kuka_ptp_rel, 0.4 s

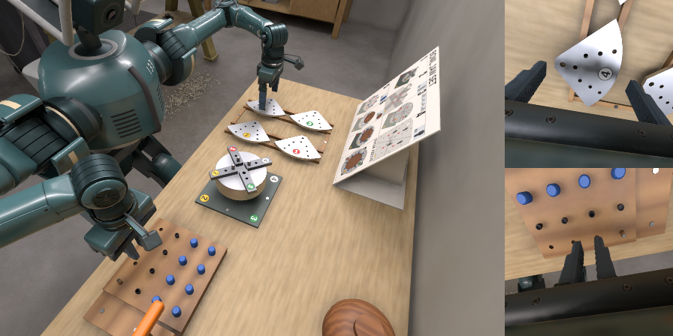R joints 134 74 -117 133 -71 93 -123, 308 -280 91, 0 0 -100, 0 -100 0, 16. L joints 137 85 -127 125 -82 96 -140, 331 365 58, 0 0 -100, 1 -100 0, 110. Torso joints 255. Base. Camera 592 -429 617, -24 62 -75, 91 40 5

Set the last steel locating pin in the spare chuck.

R: PTP_REL {A1 -3.07, A2 13.30, A3 -1.62, A4 2.00, A5 -8.84, A6 2.97, A7 -9.08}
L: PTP_REL {A1 -0.04, A2 -0.01, A3 -0.03, A4 -0.06, A5 -0.02, A6 -0.04, A7 -0.05}
